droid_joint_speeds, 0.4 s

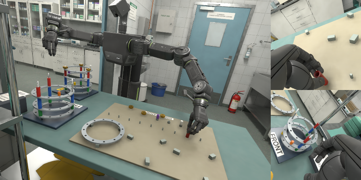R joints 95 26 -79 85 86 -67 12, 577 0 259, 0 0 -100, 65 76 0, 30, tips 12 18 105, 20 61 105, 6 60 105, -8 34 55, -18 33 50. L joints 83 97 -114 58 138 -31 -20, 342 743 45, 17 -20 -97, -77 -64 0, 6, tips 13 -30 104, 20 -48 105, 6 -49 105, -8 -34 48, -18 -34 44. Torso joints 740. Base. Camera 969 882 400, -76 -56 -33, -62 77 13

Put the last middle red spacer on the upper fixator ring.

[0.00, 0.00, 0.00, 0.00, 0.00, 0.00, 0.00, 0.63, 0.000, 0.000, 0.000, 0.000, 0.000, 0.000, 0.000, 0.000, 0.000, 0.000, 0.000, 0.000, 0.000, 0.000, 0.000, -0.18, 0.23, 0.69, 0.49, -0.88, -0.25, 0.71, 1.00, 0.000, 0.000, 0.000, 0.000, 0.000, 0.000, 0.000, 0.000, 0.000, 0.000, 0.000, 0.000, -0.001, -0.002, -0.002, 0.000, 0.000, 0.000, 0.000]
